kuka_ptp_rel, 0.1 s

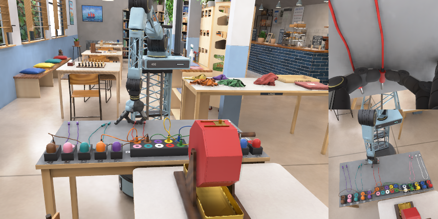R joints 30 56 -2 122 -4 11 89, 436 -242 8, -16 5 -99, -43 -90 2, 8, tips 0 -18 157, 30 118 163, 0 13 159, -30 112 167. Torso joints 640. Base. Camera 1984 -549 614, -91 29 -31, 30 95 4

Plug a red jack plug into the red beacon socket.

PTP_REL {A1 0.01, A2 -0.86, A3 -0.01, A4 0.41, A5 0.09, A6 0.45, A7 -0.13}
GRIP(0.0)
SET_index({index_x 0.0, index_y -1.7, index_z 1.2})
SET_ring({ring_x 0.0, ring_y -2.5, ring_z 1.8})
